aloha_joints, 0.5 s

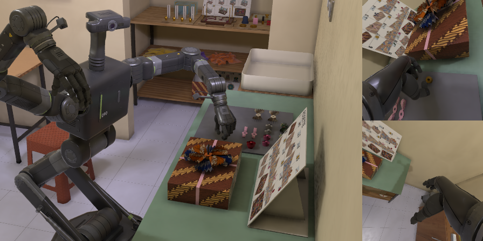R joints 19 125 28 73 120 -96 1, 352 -484 482, 0 0 -100, 100 0 0, 96, tips 15 -12 123, 21 106 124, 4 106 125, -13 107 122, -28 104 102. L joints 97 69 -93 113 85 -49 5, 487 248 44, 0 0 -100, -76 65 0, 16, tips 17 -26 106, 17 -69 108, 7 -44 74, -10 -40 66, -22 -39 59. Torso joints 196. Base. Camera 1149 -1321 977, -43 78 -45, 87 49 1
[1.686, 1.209, -1.631, 1.973, 1.479, -0.851, 0.083, 0.17, 0.017, -0.026, 0.106, 0.017, -0.069, 0.108, 0.007, -0.044, 0.074, -0.010, -0.040, 0.066, -0.022, -0.039, 0.059, 0.327, 2.181, 0.492, 1.274, 2.100, -1.676, 0.017, 1.00, 0.015, -0.012, 0.123, 0.021, 0.106, 0.124, 0.004, 0.106, 0.125, -0.013, 0.107, 0.122, -0.028, 0.104, 0.102, 0.196, 0.000, 0.000, 0.000]

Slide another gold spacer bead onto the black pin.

[1.615, 1.199, -1.654, 1.955, 1.419, -0.778, 0.087, 0.17, 0.018, -0.026, 0.106, 0.017, -0.069, 0.108, 0.007, -0.044, 0.074, -0.010, -0.041, 0.066, -0.022, -0.039, 0.060, 0.327, 2.181, 0.492, 1.274, 2.100, -1.676, 0.017, 1.00, 0.015, -0.012, 0.123, 0.021, 0.106, 0.124, 0.004, 0.106, 0.125, -0.013, 0.107, 0.122, -0.028, 0.104, 0.102, 0.196, 0.000, 0.000, 0.000]
